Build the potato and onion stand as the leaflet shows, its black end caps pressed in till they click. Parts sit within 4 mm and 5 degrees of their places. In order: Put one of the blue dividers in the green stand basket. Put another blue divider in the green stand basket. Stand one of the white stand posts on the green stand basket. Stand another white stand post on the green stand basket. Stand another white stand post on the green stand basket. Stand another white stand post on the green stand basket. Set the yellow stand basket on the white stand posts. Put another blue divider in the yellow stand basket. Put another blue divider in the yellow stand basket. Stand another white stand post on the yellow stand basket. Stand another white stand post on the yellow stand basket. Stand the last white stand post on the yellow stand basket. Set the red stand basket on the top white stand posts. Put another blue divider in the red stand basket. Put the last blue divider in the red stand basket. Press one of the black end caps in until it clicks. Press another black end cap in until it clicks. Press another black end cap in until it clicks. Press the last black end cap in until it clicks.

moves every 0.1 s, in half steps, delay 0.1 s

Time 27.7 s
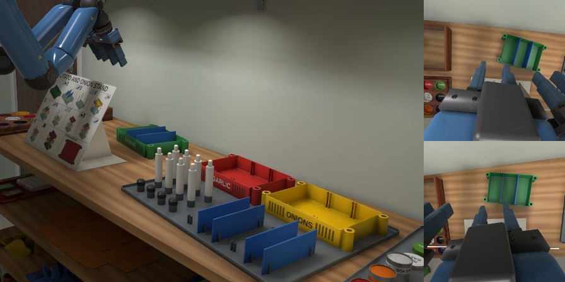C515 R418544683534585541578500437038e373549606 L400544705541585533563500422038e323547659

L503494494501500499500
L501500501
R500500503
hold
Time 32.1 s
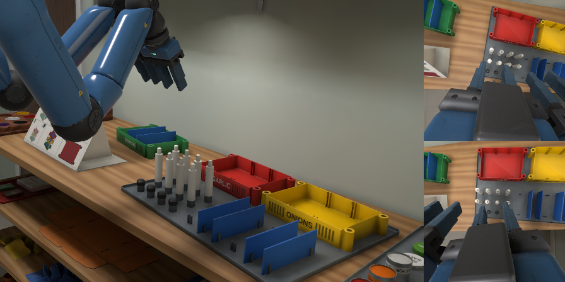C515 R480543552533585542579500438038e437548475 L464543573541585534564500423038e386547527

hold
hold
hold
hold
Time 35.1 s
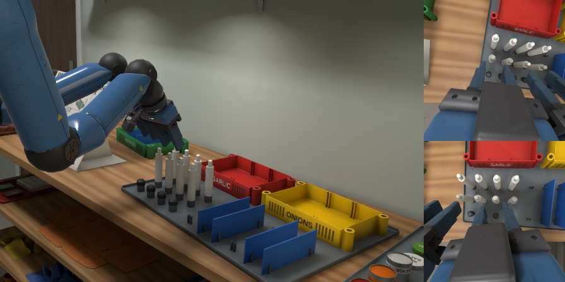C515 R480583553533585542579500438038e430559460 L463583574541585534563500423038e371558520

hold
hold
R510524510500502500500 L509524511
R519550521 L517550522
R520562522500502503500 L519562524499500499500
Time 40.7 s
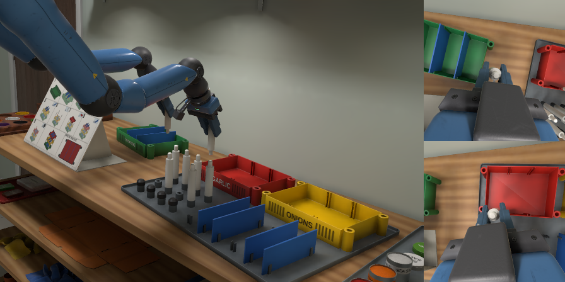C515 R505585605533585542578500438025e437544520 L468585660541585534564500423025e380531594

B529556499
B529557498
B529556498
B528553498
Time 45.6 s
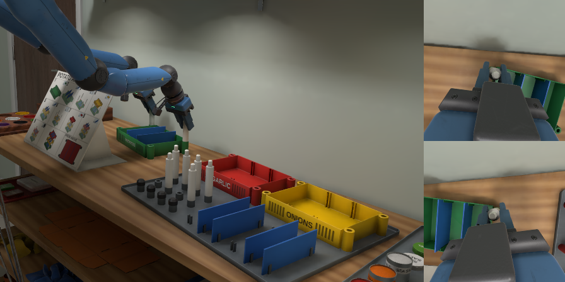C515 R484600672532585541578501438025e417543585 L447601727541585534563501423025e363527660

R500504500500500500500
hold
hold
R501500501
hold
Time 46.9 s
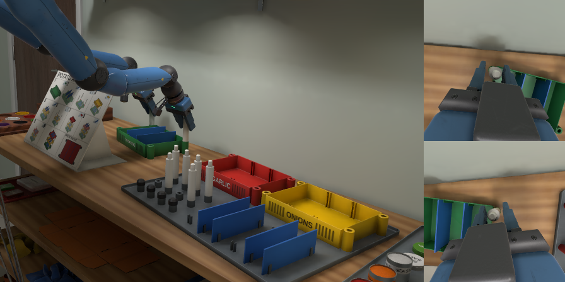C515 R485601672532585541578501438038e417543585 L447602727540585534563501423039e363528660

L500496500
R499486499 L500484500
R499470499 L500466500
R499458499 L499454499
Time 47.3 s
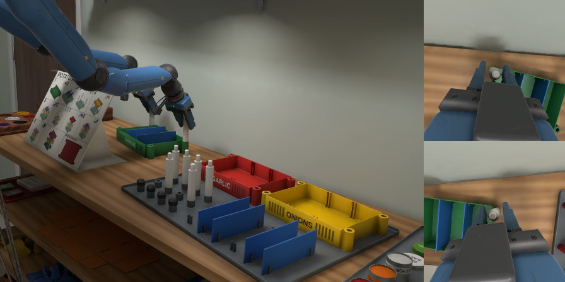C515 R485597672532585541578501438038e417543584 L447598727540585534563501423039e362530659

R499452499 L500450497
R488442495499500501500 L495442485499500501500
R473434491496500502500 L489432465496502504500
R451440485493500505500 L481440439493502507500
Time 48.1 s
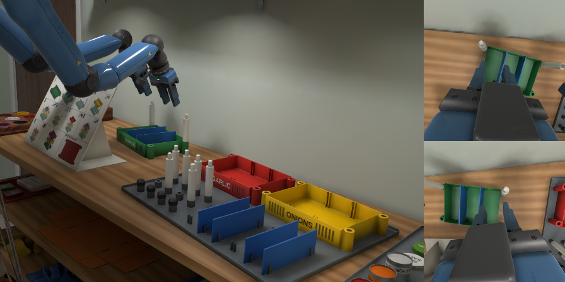C515 R465576666527590534577501437038e409548582 L438576703534590528563500422039e354544645

R417470475489500509500 L466470398491500513500
R430474479490500507500 L472476415491500510500
R448482485492500506500 L481482439493502507500
R470490491 L489490462
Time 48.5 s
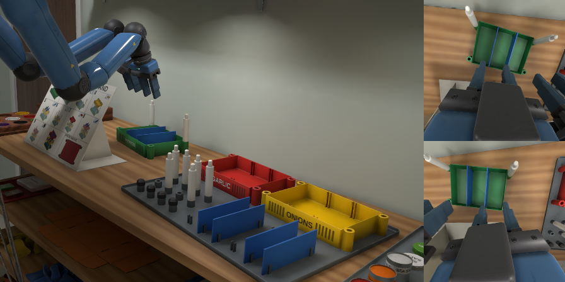C515 R450570661522593528577501437038e404551581 L432570684528593522562500422039e352549638

L497498486497500503500
R499500501499500501500
hold
R500500500
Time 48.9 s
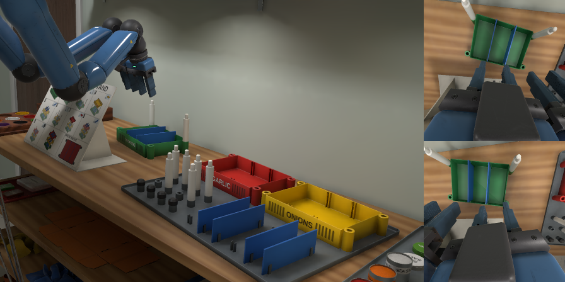C515 R449570661521594527577501437038e404550582 L432570683526594521562500422039e352549638

hold
hold
R497500500
R497500500 L500498500
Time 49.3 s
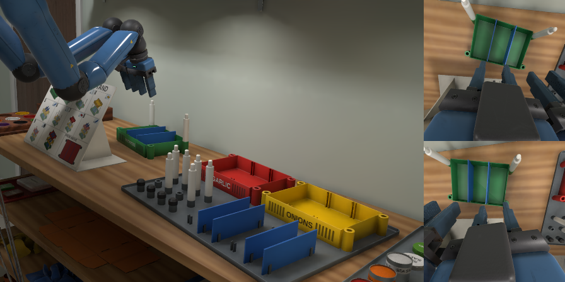C515 R449570661521594527577501437038e404550582 L432570682526594521562500422039e352549638

hold
hold
hold
B499498500
B497495500
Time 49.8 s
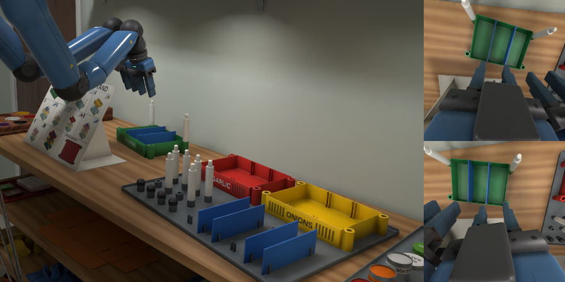C515 R448570661521594527577500437038e404551581 L432570682526594521562500422039e352549637

B495490500
B493485500
B491481500
R503498494 B488477500
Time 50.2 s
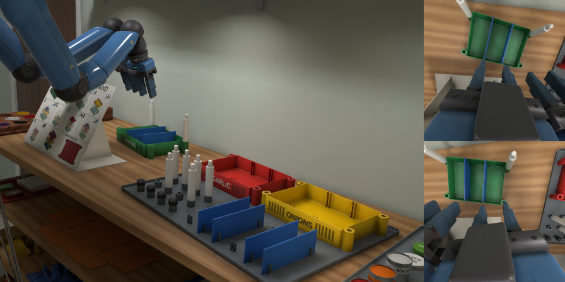C515 R450570655521594527577500437038e406551575 L434570676526594521562500422039e354549631

B486472500
B484468500
B483465499
B481462499
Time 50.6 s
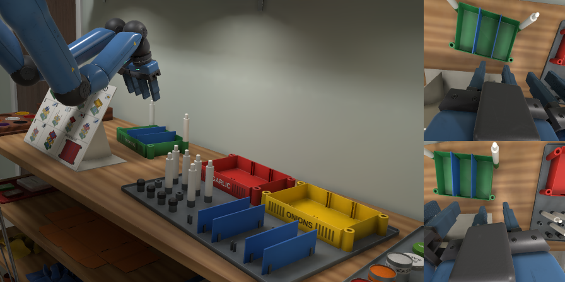C515 R455570640521594527577500437038e411551560 L439570661526594521562500422039e359549616

B480459500
B479457500
B478455500
B477453500
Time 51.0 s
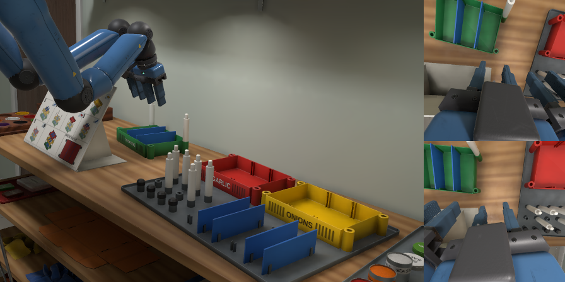C515 R462570620521594527577501437038e417551540 L446570641526594521562500422039e366549596

B476452499
B475451499
B475451500
B476451500
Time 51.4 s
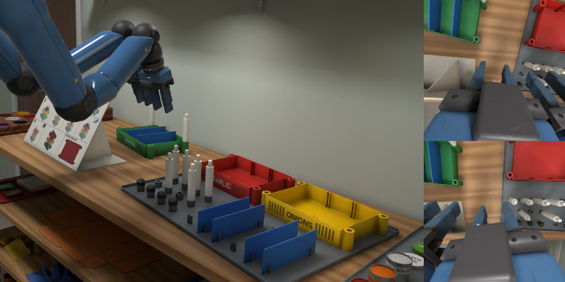C515 R470570596521594527577501437038e425551517 L453570618526594521562500422039e373549573

B477452500
B477452500
B477454499
B478457499
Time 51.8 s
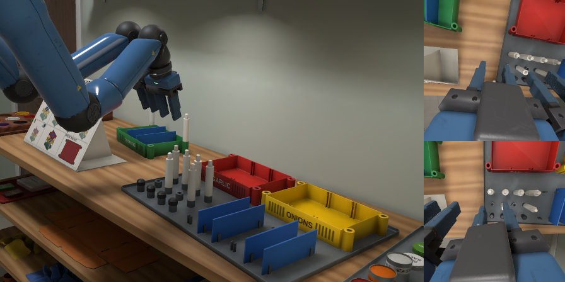C515 R478570574521594527577501436038e432551494 L461570595526594521562500422039e381549551

B480459500
B481461500
B482464500
B484469500
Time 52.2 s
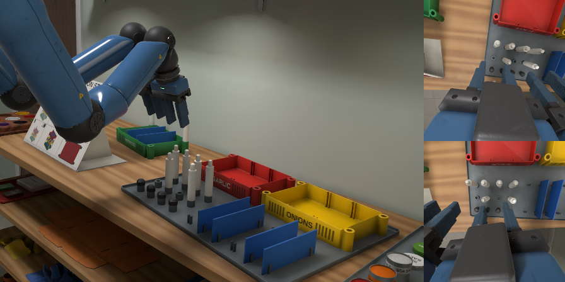C515 R484570555521594527577501436038e438551476 L467570576526594521562500422039e387549532

B486472500
B488476499
B490480500
B493485500
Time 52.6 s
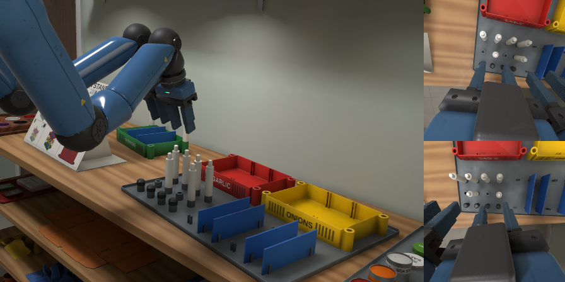C515 R488570543521594527577501436038e442551464 L471570565526594521562500422039e391549520

B495489500
B497494500
hold
hold
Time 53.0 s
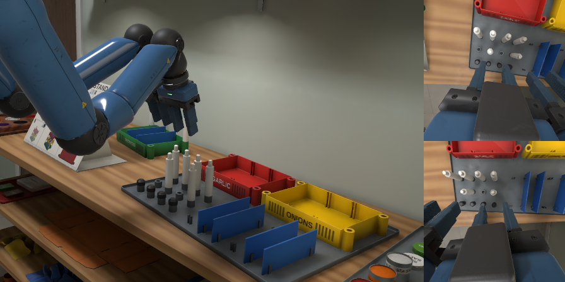C515 R489570540521594527577501436038e443551461 L472570561526594521562500422039e392549517

R500516506 L499516507
R503534508 L502536510
R506558514500498500500 L505560513500498500500
R508574518 L506576514
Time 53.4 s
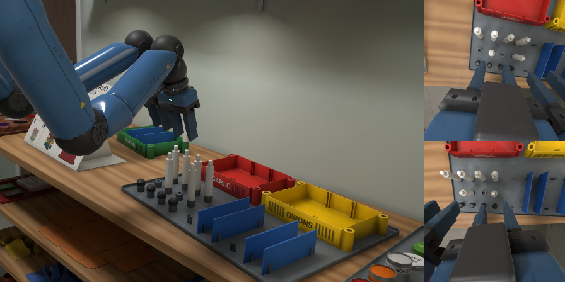C515 R489577542521594527577500437038e443551460 L473577564526594521562500422039e390550517

R506566514499498499500 L505566513500498500500
R503544511 L503542511500498497500
R500522506 L499520507
hold
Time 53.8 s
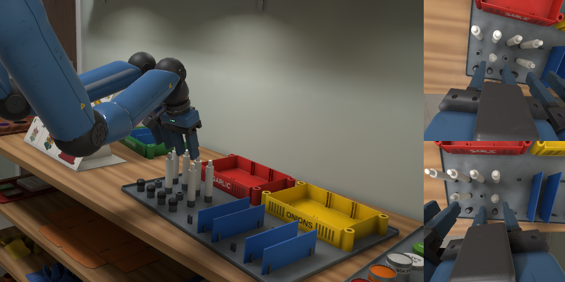C515 R491588545522594526578499437038e442551460 L474588566527594521563500423039e389551517

hold
hold
hold
hold
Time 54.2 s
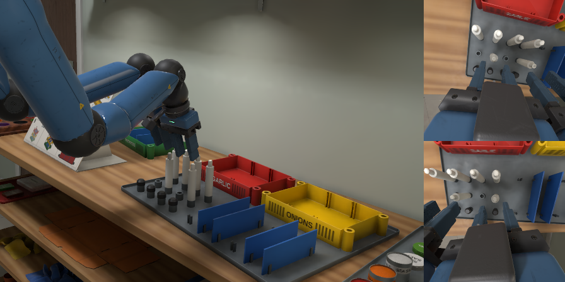C515 R490588545522594526578500437038e442551460 L473588566527594522563500423039e389551517

R501500501 L500500500
hold
hold
hold
R501508501 L503508500
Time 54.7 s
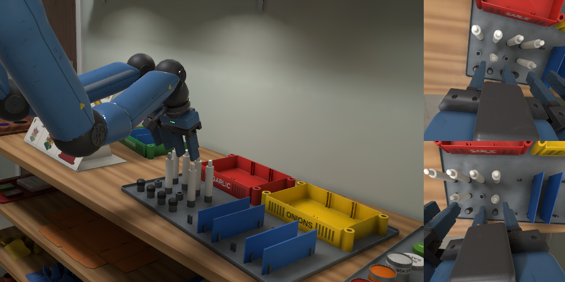C515 R491588545522594526578500437038e443551460 L473588566527594521563500423039e389551517

R504520504501500501500 L506522503501500501500
R509536508 L509538508
R512550511 L513550512
R513556512 L513556515
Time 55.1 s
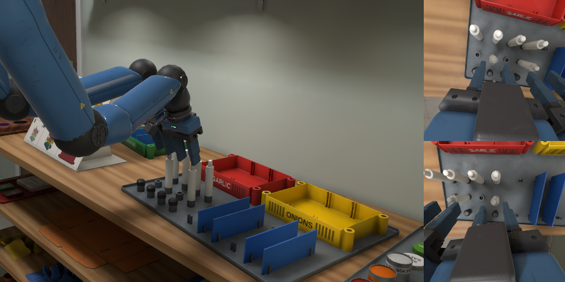C515 R492594546521594527578500437038e443551461 L475594567526594522563501422039e390550518

R512554514 L512554514
R509540511 L509540508
R506524505 L506524505
R501512501 L503510503
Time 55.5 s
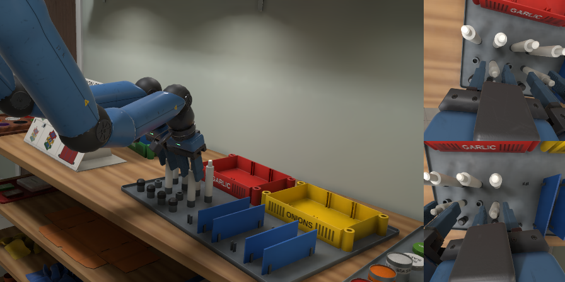C515 R495605549521594527578500437038e445549463 L478605570526594522563500422039e392548519

hold
hold
R499498499500500500462 L499500499500500500462
hold
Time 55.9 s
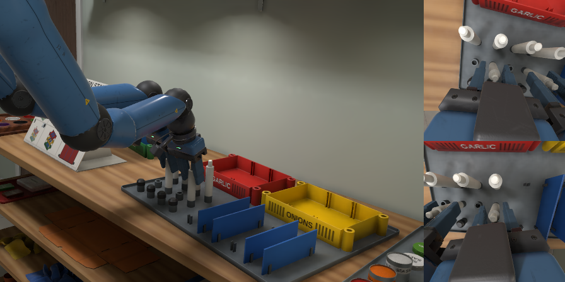C515 R495606549521594527578500437038e445549463 L478606570526594522563500422039e392548519

R500500500
hold
hold
hold
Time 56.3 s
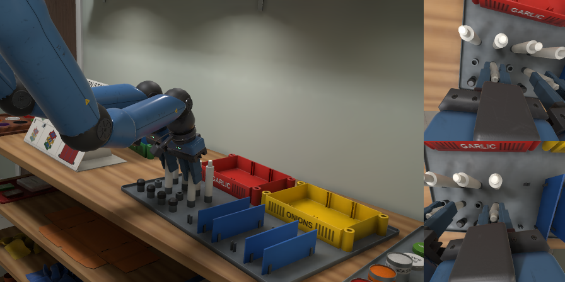C515 R495606549521594527578500437021e445549463 L478606570526594522563500422021e392548519

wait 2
R500486500 L500486500
R500472500 L500470500
R500454500 L500454500
R500440500 L500440500
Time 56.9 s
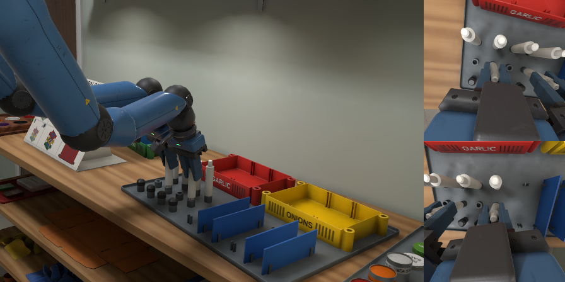C515 R495602549521594527578500437021e445549463 L478602570526594522563500422021e392548519

R506434497500498500500 L500434506499502501500
R514434494500494500500 L501432517499506501500
R536432484500488500500 L502430545500514500500
R557430476500480500500 L503430571500522500500
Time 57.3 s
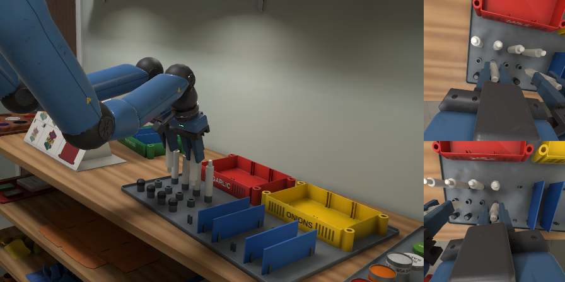C515 R497587548520594528580500440021e448548463 L478587573527594521560500420021e394545523

R568432473500474500500 L504432582500528500500
R569436471500474500500 L504436585500528500500
R555450475500480500500 L503448568500522500500
R537464483499486499500 L501464547500514500500
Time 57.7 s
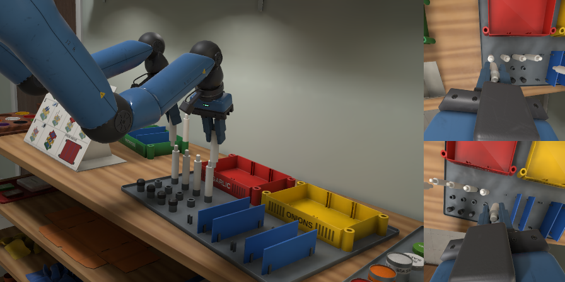C515 R512572542515594531590501456021e457543464 L479573591530594515543500410021e399534536

R519482491 L498480523501508499500
hold
R499498499
hold
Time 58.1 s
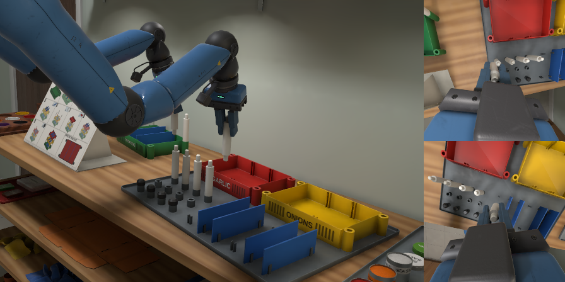C515 R515569540514594531592500460021e459542464 L479569595532594513538500408021e400532538

hold
hold
hold
L500502500
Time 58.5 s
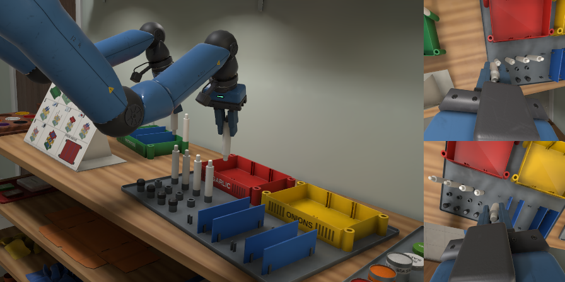C515 R515569540514594531592500460021e459542464 L479569595531594513539500408021e400532538

hold
hold
hold
B500501500
B502507500
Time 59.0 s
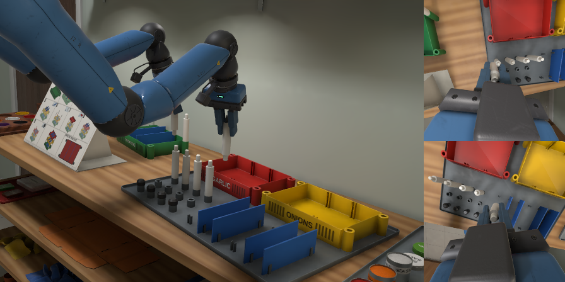C515 R515569540514594531592500460021e459542464 L479570595531594513539500408021e399532539

B504515500
B506524500
B508531500
B511538500
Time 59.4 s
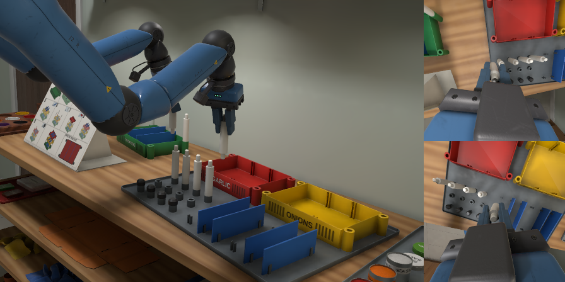C515 R512569546514594532592500460021e454542473 L475569601531594514539501408021e395532547

B512545500
B513551500
B515555500
B516558500
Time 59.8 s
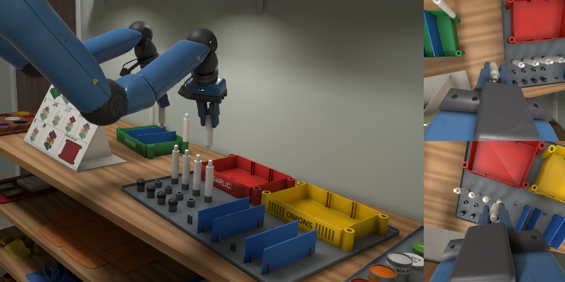C515 R501569566514594531592500460021e443542493 L464570621531594513539500408021e383532567

B516562500
B517565501
B518567501
B518567500
